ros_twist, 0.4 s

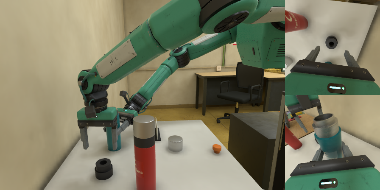R 707 250 84, 35 87 -34, 93 -37 0, 57. L 685 409 106, 1 0 -100, 99 11 1, 85. Camera 439 886 388, 20 -95 -23, -98 -20 -4

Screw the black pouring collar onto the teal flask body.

right_twist: {linear: {x: 0.001, y: -0.001, z: 0.000}, angular: {x: 0.00, y: 0.00, z: 0.00}}
right_gripper: {position: 0.040}
left_twist: {linear: {x: -0.001, y: 0.006, z: -0.048}, angular: {x: 0.01, y: 0.00, z: 0.05}}
left_gripper: {position: 0.085}
